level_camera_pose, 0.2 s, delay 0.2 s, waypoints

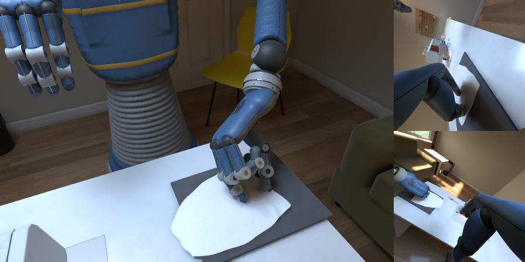R -313 223 566, 0 100 0, 36 0 -93, 154, tips 26 -17 196, 37 167 199, 7 168 200, -22 168 194. L 98 493 426, 28 76 -58, 90 1 44, 18, tips 26 -44 198, 28 -106 200, 11 -70 120, -18 -65 106. Camera 1285, -4 60 80, 100 7 0
R422556391500600500536500407154t500500500i500500500m500500500r500500500 L525623356528576442590501544018t500500500i500500500m500500500r500500500

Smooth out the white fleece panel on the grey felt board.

R422556392500600500536500407154 L530624359528577442589502545018t501500500i499500499m500500499
